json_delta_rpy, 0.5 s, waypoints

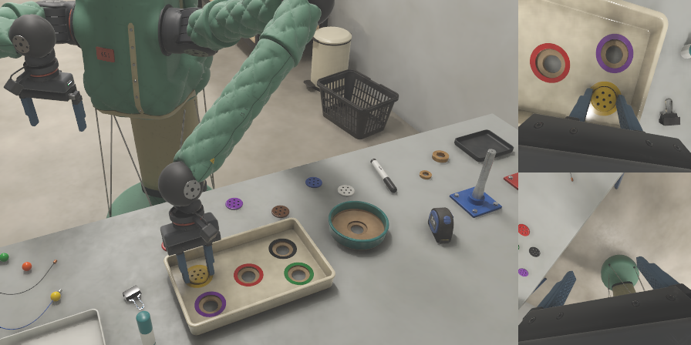R 637 73 228, 0 0 -100, 0 -100 0, 110. L 846 456 28, 21 15 -97, 57 -82 0, 44. Camera 1532 729 852, -78 -16 -61, -20 98 -1

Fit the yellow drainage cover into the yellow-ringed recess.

{"right": {"position": {"x": 0.0, "y": 0.1, "z": 0.0}, "rotation": {"roll": 0.0, "pitch": 0.1, "yaw": 0.1}}, "left": {"position": {"x": 0.6, "y": 0.2, "z": 0.8}, "rotation": {"roll": 0.1, "pitch": 0.1, "yaw": 0.0}, "grip": 0.53}}
